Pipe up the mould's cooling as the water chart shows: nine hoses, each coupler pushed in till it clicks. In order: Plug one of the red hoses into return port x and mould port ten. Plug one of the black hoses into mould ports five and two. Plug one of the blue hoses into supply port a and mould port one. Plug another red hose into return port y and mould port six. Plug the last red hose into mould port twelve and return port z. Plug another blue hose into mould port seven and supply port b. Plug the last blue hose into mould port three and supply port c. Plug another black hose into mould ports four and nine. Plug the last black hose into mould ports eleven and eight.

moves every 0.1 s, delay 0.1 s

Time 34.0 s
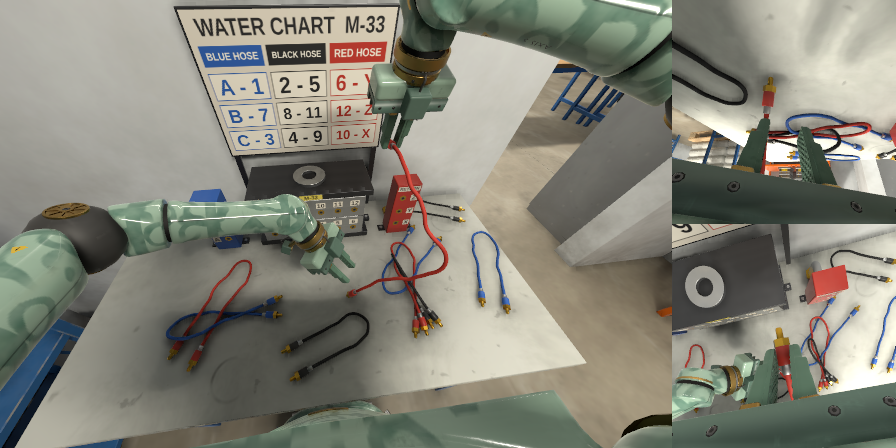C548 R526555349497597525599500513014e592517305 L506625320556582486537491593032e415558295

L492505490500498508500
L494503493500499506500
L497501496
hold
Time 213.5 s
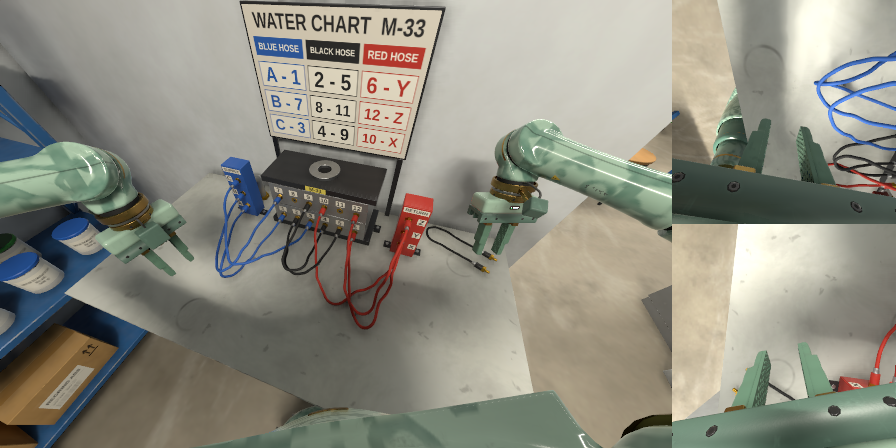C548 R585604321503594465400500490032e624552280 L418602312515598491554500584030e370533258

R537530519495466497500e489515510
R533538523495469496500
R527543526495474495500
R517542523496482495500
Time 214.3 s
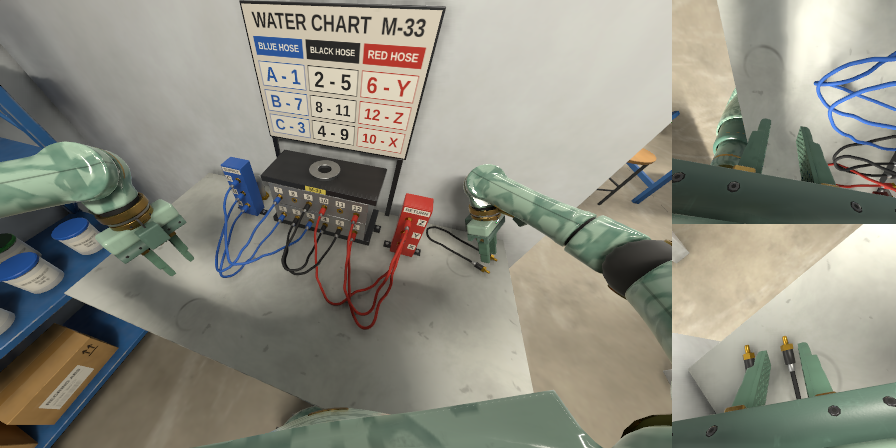C548 R605632337535586463429499430032e609570290 L418602312515598491554500584030e370533258

hold
R500500500
hold
R500501499
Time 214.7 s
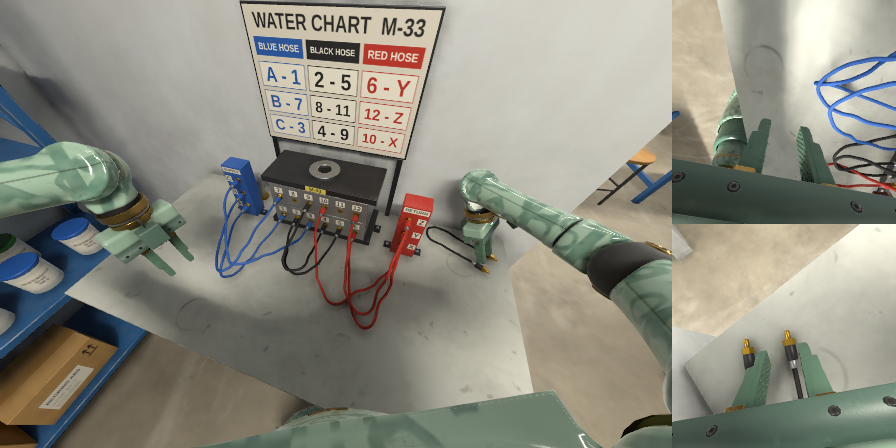C548 R605634338537586464430500429032e607572290 L418602312515598491554500584030e370533258

R498508497499501499500
R498516494499501498500
R498520495499501498500
R498519498
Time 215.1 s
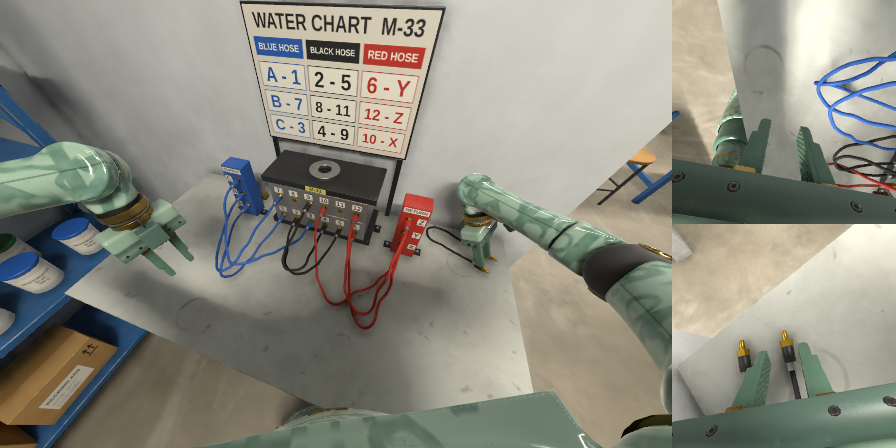C548 R605638337537585463429500429032e606574290 L418602312515598491554500584030e370533258

R499513500
R499507499
R500502499
hold
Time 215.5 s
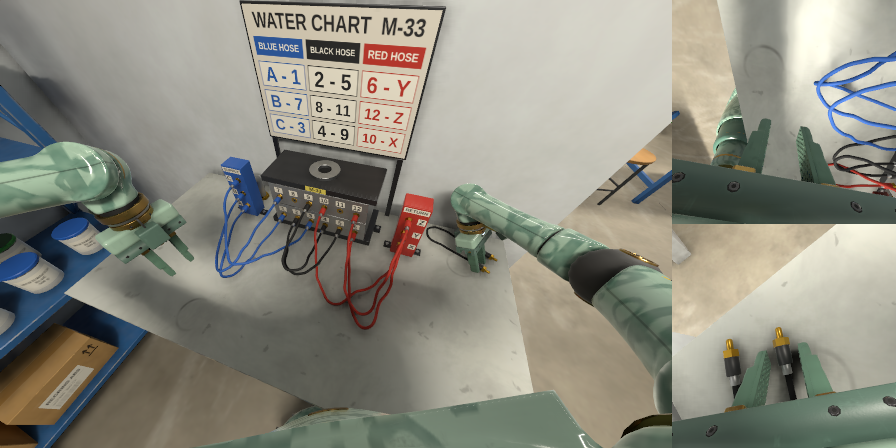C548 R604643337538584462429501430032e603577290 L418602312515598491554500584030e370533258

hold
R500501499500500500467
hold
hold
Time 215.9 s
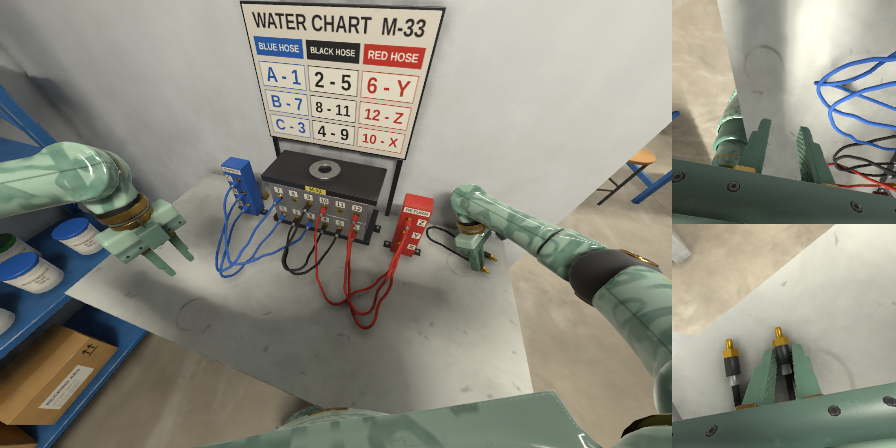C548 R604643337538584463429501430015e603577291 L418602312515598491554500584030e370533258

hold
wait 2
R497489499500503500500 L500497500
R493476497501508500500 L501495500
R484464493502518501500 L502493499500500498500
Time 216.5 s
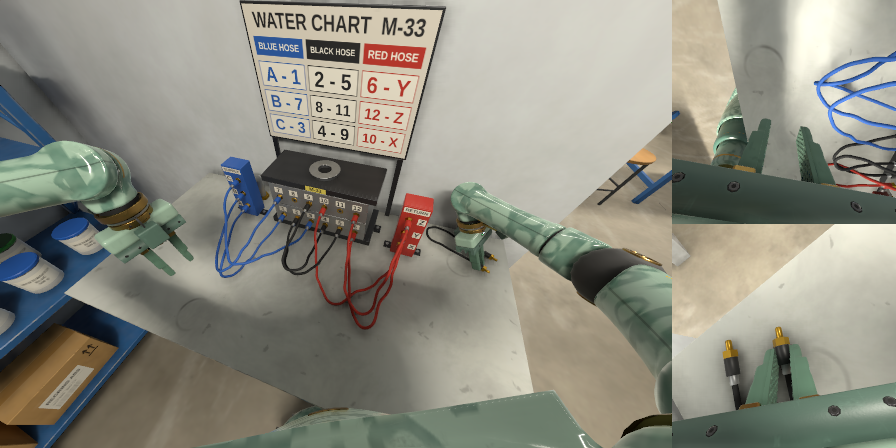C548 R603640336537585462427501432014e604576290 L418601312515598491554500584030e370533258

R476460489502528502500 L504494498500500497500
R468458487502536502500 L506497498500500495500
R465457486503540502500 L508501498500500494500
R463458486503541502500 L509504497500501493500
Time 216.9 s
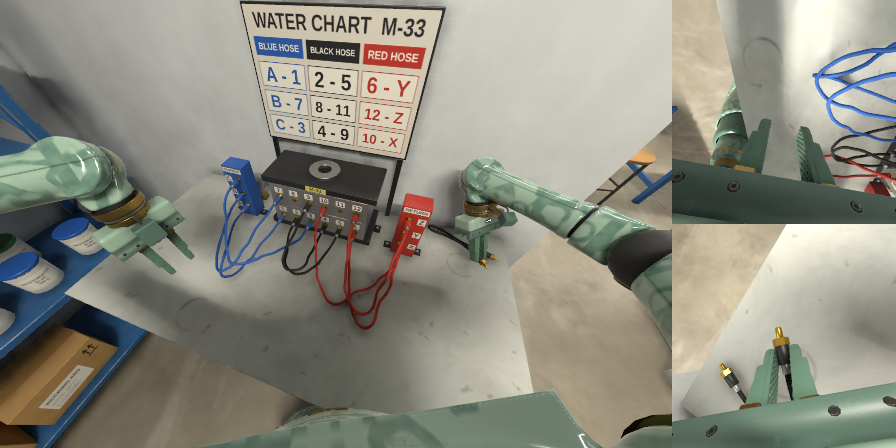C548 R593625332518587455406502466014e610566291 L420600311520598491554497584030e370533257

R463457486504543502500 L509505496500501493500
R466456489504543501500 L508506497500501493500
R467454491504542500500 L508507497500500493500
R469452494503541499500 L508507497500500493500
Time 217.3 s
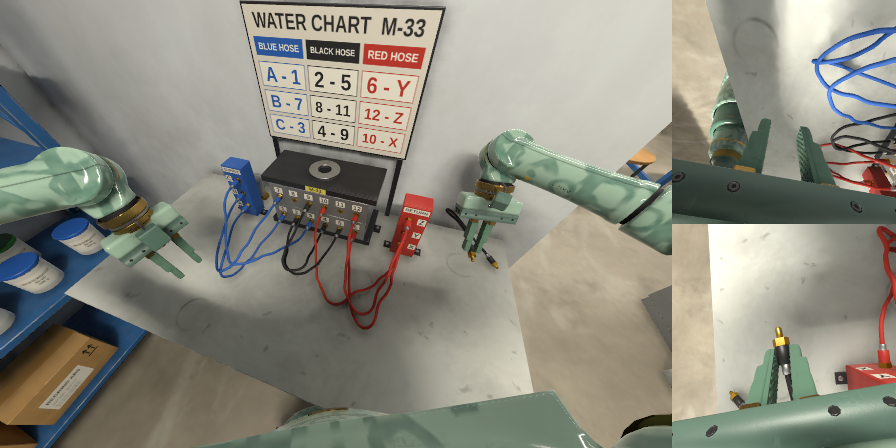C548 R578608327490591459403501526014e618555287 L423602310529595490555492583030e369536256

R471450495503541498500 L508507497500501494500
R474447497503542498500 L508506498500501494500
R476446499503541497500 L508506497500501494500
R477444500503541496500 L508507497500501493500
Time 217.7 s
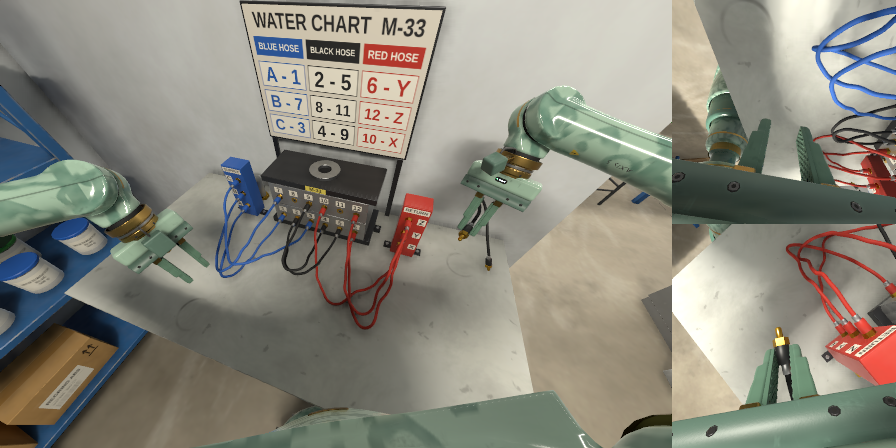C548 R567588325474593476435501576014e624546281 L427605309538592489555487583030e369538256

R477444501502540496500 L508508497500501493500
R473448502501541496500 L507507497500501494500
R467454503500543496500 L508506498500501494500
R466464503500540497500 L508506498500501493500
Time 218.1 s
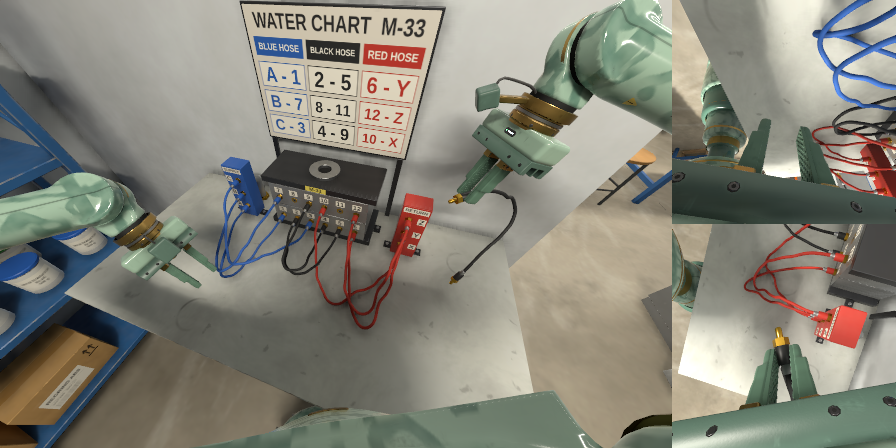C548 R556566326472596497489500599014e624536282 L430608308546588489555482582030e368541255

R468473502499534498500 L507507498500501493500
R469485500499528499500 L507507497500501494500
R467495499500526500500 L508506497500501494500
R464500499500527500500 L508506497500502494500
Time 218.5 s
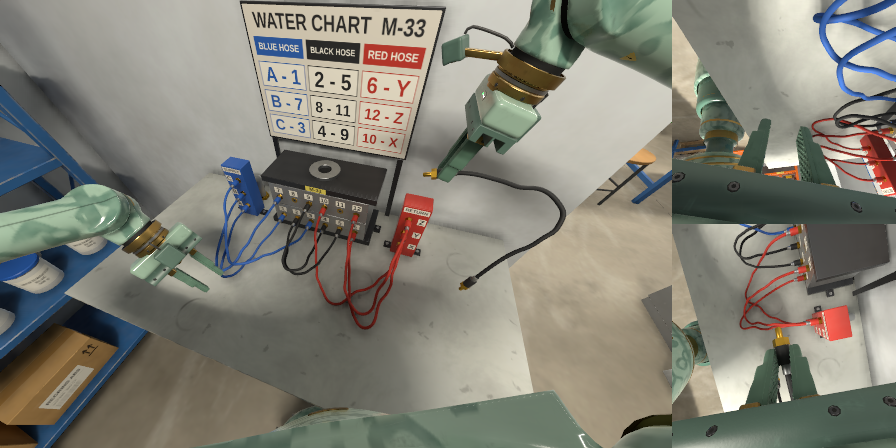C548 R542556327477597509536500593014e617527289 L433612308554583487554477581030e369544255

R460500498499530501500 L508507497500502494500
R458499496499531501500 L507507497500501494500
R458499494500532500500 L507507497500501494500
R458499493500532500500 L508506497500501494500
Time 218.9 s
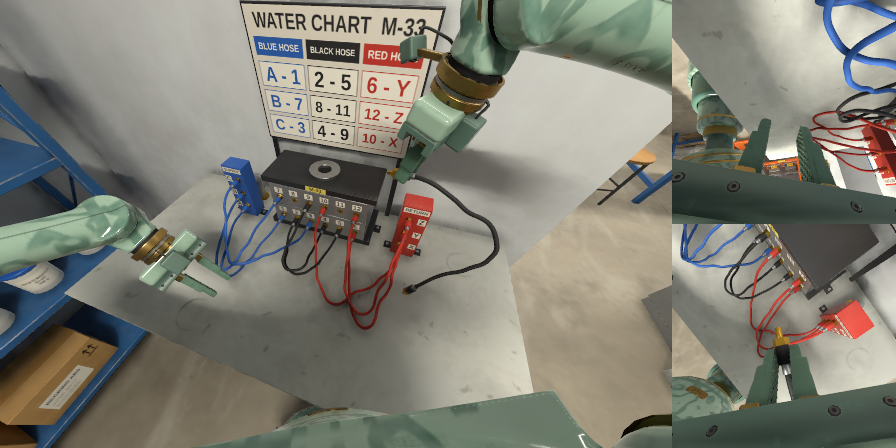C548 R526557326483597518572500569014e606519297 L436614306560578486554473580030e369547255

R459500492500531501500 L508507496500502494500
R458500490499531501500 L508507496500501495500
R457500488499531501500 L508507496500501495500
R456499486500531500500 L508507496500501496500
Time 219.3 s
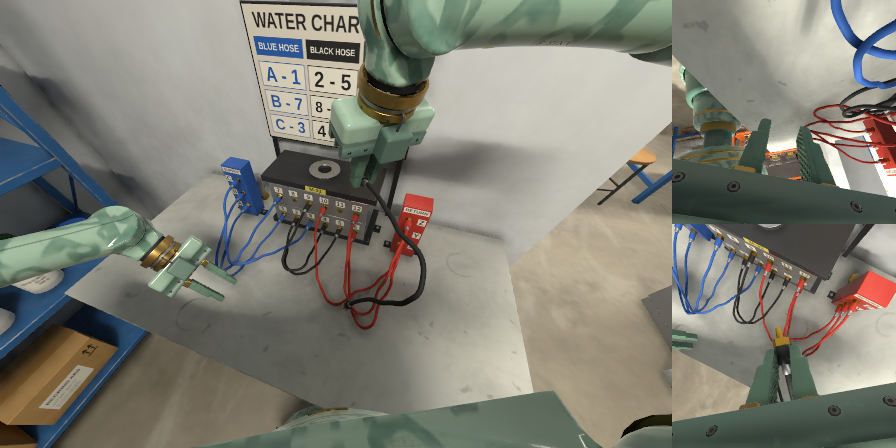C548 R509557323493597525595499530014e587506303 L440618305566573485553469579030e370550256

R456500485500531500500 L508507496500501496500
R462500487499526500500 L508507496500501497500
R470504490499519501500 L508508495500501497500
R475527491500516501500 L509508495501501498500
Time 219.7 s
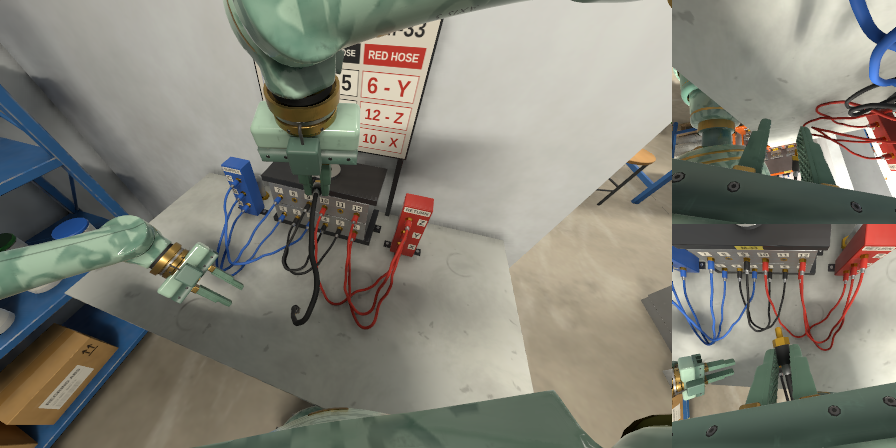C548 R492557318504597526599498490014e563494301 L443621304570570483553466578030e371553257

R477553491500515501500 L509507496
R480566493499512501500e465529514 L508507496500501499500
R484563494499509501500e473533515 L507507496
R492545496 L507507495
